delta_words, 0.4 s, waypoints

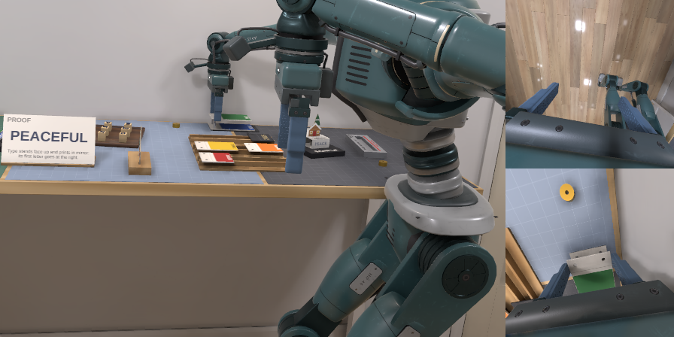R -78 401 1877, 0 100 0, -19 0 98, 75. L 67 220 832, 0 100 0, -4 0 100, 110. Base. Camera 1264, 2 29 96, 100 -8 0

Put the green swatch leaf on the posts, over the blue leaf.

R left 1 down 6 near 1 close 8 B500500500
